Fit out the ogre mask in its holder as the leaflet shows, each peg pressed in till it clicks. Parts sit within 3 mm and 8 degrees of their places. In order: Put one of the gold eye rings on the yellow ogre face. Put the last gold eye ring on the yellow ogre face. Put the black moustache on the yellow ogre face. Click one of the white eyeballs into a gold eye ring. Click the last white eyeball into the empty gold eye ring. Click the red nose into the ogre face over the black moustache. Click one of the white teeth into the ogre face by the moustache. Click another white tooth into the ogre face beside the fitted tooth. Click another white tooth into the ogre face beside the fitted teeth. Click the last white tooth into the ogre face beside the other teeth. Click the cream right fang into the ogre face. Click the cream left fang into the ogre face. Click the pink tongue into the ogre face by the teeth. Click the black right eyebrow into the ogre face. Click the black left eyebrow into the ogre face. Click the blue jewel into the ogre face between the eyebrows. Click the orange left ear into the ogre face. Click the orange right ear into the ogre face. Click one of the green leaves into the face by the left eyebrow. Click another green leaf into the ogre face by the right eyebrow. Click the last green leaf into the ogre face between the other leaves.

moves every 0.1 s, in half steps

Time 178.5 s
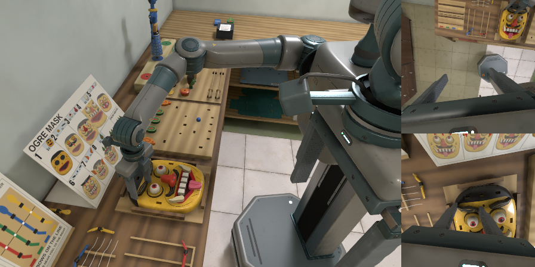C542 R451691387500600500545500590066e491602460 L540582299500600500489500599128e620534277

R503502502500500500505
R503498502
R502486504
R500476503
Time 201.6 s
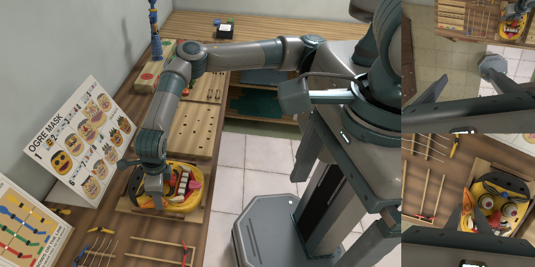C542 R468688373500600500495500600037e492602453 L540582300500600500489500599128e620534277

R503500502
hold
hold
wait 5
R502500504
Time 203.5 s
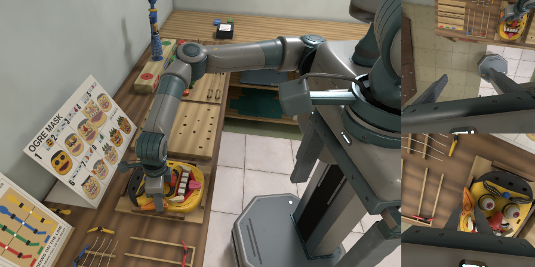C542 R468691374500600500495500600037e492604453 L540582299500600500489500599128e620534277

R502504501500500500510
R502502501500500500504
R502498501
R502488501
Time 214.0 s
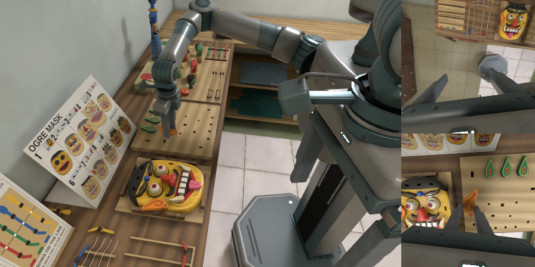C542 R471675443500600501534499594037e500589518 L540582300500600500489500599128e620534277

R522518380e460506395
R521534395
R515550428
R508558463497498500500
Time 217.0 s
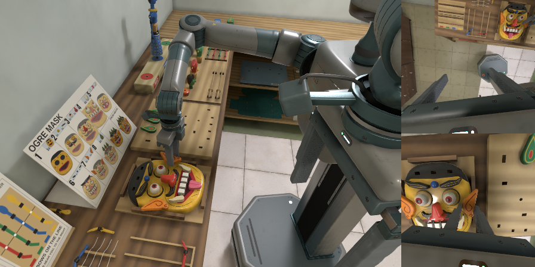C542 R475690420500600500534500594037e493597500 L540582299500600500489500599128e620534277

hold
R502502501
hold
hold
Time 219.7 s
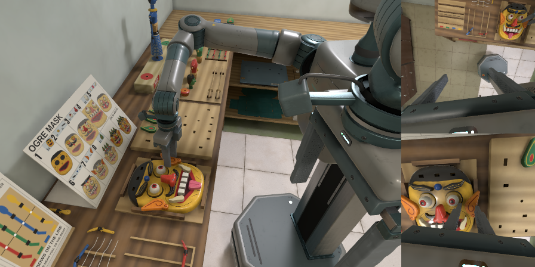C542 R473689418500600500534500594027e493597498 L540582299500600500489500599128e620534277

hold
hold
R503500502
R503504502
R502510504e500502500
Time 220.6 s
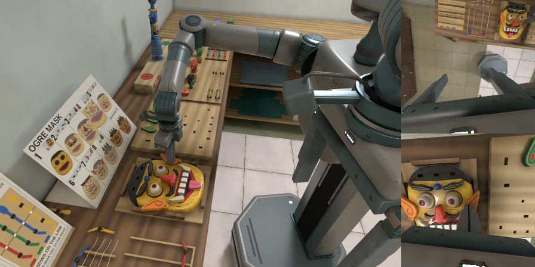C542 R473690418499600500534500594003e492597498 L541582299500600500489500599128e620534277

hold
hold
hold
R500502510500496500500
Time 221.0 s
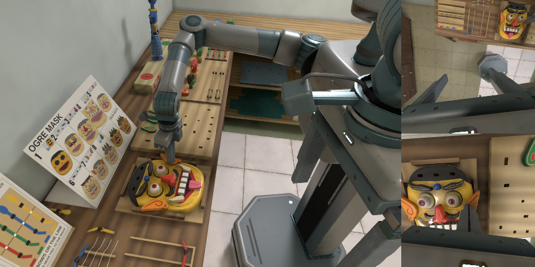C542 R473690418500600500534500594003e492597497 L541582299500600500489500599128e620534277

R495474516500494500505
R485454536500492500500
R474440556499492502519
R465450584500492500500
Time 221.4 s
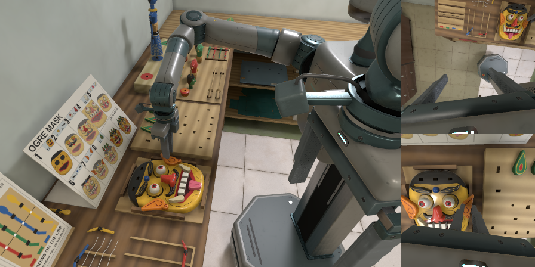C542 R470683425500600500530500595022e494594502 L540582299500600500489500599128e620534277

R456468603500492500517
R447482614500492500500e528494578
R445494620500492500509e529498573
R445504620500492500500
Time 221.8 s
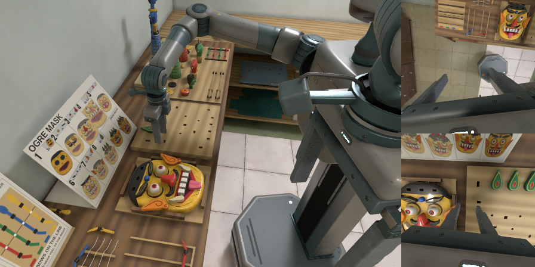C542 R461680444500600500525500597049e499593516 L540582300500600500489500599128e620534277

R447512618500492500500
R450522613500492500500
R455532604502492501500
R464540583502492501500
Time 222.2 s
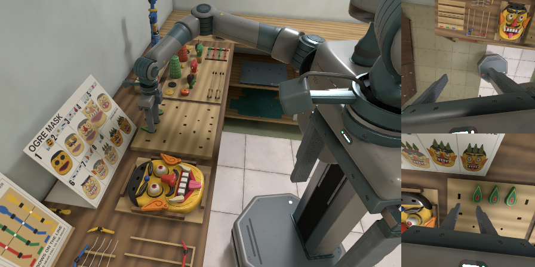C542 R453684461500600499521501598049e503596527 L540582300500600500489500599128e620534277

R473544560502492501500
R485538536502492501500
R492528519502492501500
R498516509
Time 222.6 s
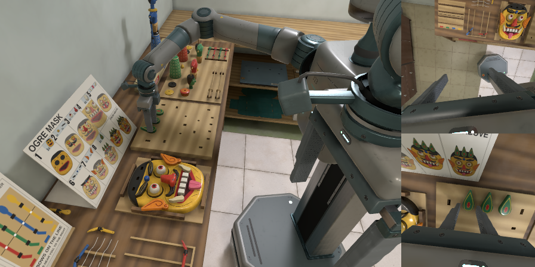C542 R449691469500600500516500599049e504600529 L540582300500600500489500599128e620534277

R500506503
hold
hold
R502508501
R502516501500500500496
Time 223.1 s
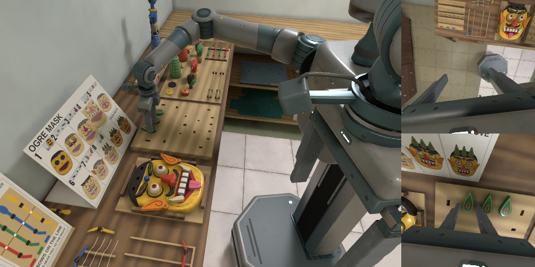C542 R448692469500600500515500599049e504601529 L540582300500600500489500599128e620534277

R502522501
R500518500
hold
hold
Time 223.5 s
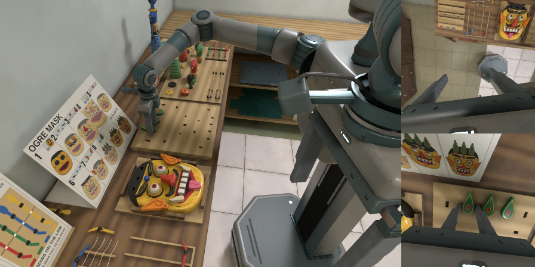C542 R448695469500600500515500599045e504603529 L540582300500600500489500599128e620534277

hold
R503500500499500502495
hold
hold
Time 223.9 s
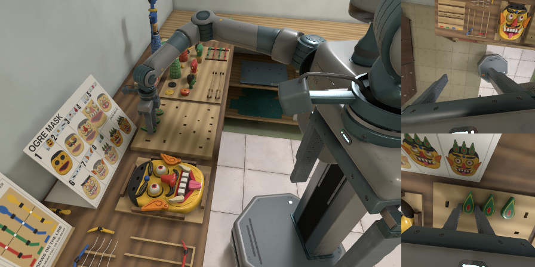C542 R448695469500600500515500599040e504603529 L540582300500600500489500599128e620534277

hold
R502500501500500500490
R502500501500500500490
R502500501500500500490
R502500501500500500490
R502500501500500500490
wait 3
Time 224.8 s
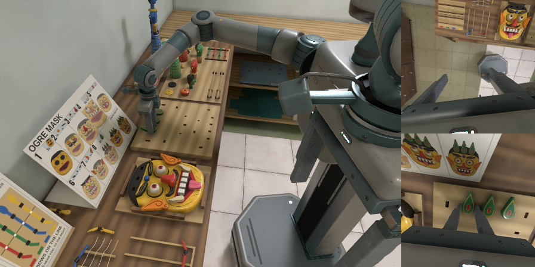C542 R448695469500600500515500599038e504603529 L540582300500600500489500599128e620534277

hold
R502488501
R502474501e498482496
R501452498
R501436488
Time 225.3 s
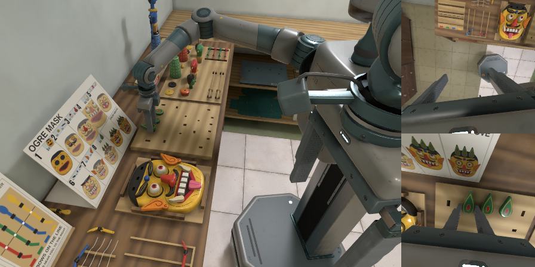C542 R448691469499600500515500599038e504601529 L540582300500600500489500599128e620534277

R499426462
R497426429
R491438397
R490456379
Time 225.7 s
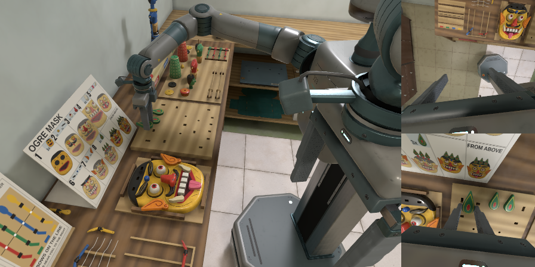C542 R447679456500600500515500599038e501595523 L540582300500600500489500599128e620534277

R489474370e456486393
R490484369
R490492369
R490496369
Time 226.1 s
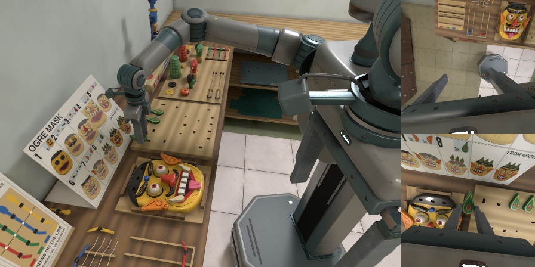C542 R445677433500600500515499599038e494593504 L540582299500600500489500599128e620534277

R490498369
R489498367
R489502367499498502500
R490506369
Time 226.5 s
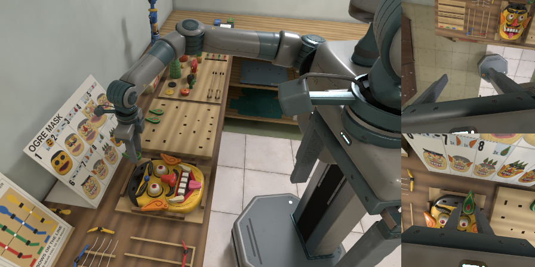C542 R443677410500600500515499599038e491595482 L540582299500600500489500599128e620534277

R491516377
R492528390499500502500
R494542417
R496548446
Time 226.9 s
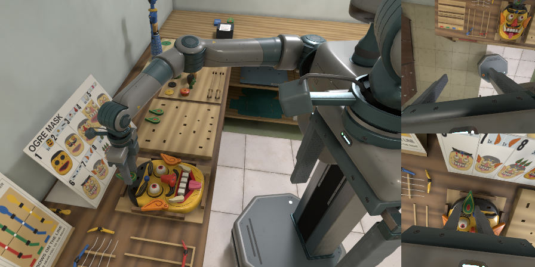C542 R442682391501600500514499599038e491601461 L540582299500600500489500599128e620534277

R498544476
R501532493
R502518501
hold
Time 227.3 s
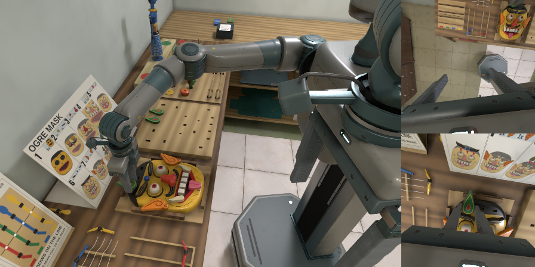C542 R442688389500600500514500599038e492605457 L540582300500600500489500599128e620534277

hold
hold
hold
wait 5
R502500504e501500493
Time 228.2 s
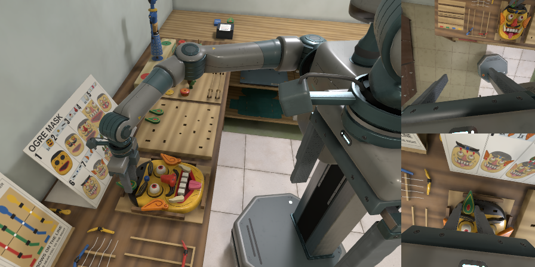C542 R442688389500600500514500599038e492605457 L540582299500600500489500599128e620534277

R502504504e501502493
R502508504e501502493
R500510503
hold
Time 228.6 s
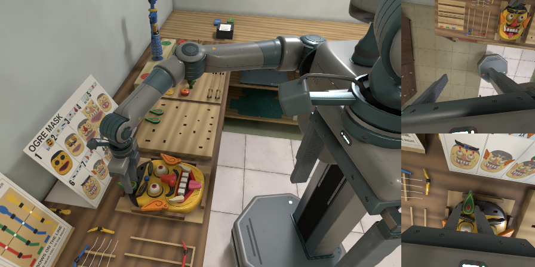C542 R442689389500600500514500599038e492605457 L540582299500600500489500599128e620534277

hold
hold
hold
R503504502
R503508502
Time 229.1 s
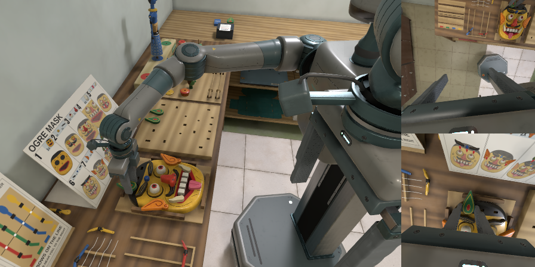C542 R442690389500600500514500599038e492605457 L540582299500600500489500599128e620534277

R503508502
R502504504500500500510
R502502504500500500508
hold
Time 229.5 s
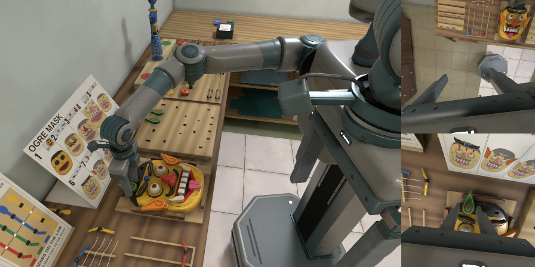C542 R442692389500600500514500599046e492606457 L540582299500600500489500599128e620534277

R502498501
R502496501
R502488501
R503480502
R503478502
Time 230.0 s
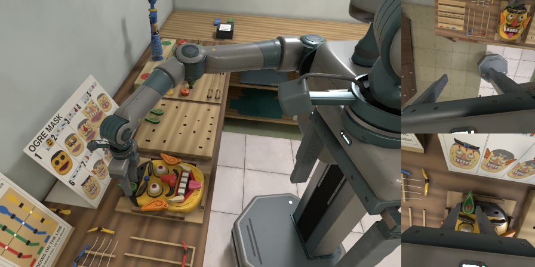C542 R442691389500600500514500599046e492605457 L540582299500600500489500599128e620534277

R503482502
R507490501
R512496501
hold
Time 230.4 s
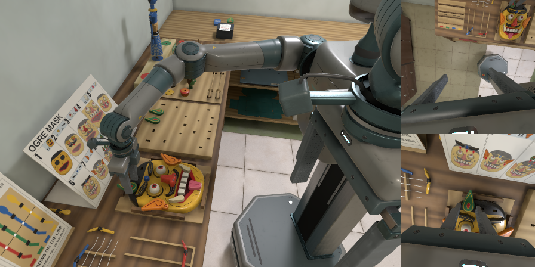C542 R442689389500600500514500599046e491604458 L540582299500600500489500599128e620534277

hold
hold
R503498502500500500460
hold
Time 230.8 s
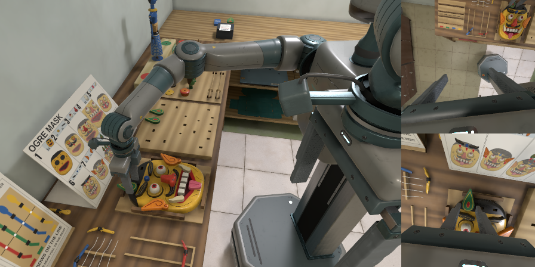C542 R443689389500600500514500599035e491604458 L540582299500600500489500599128e620534277

hold
R502498501
hold
R502502501
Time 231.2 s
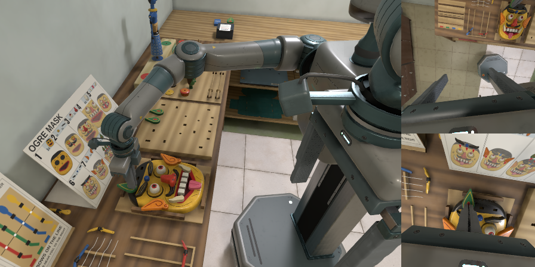C542 R443689389500600500514500599003e491604458 L540582299500600500489500599128e620534277

R503510502
R505526504
R507538508
R507540508
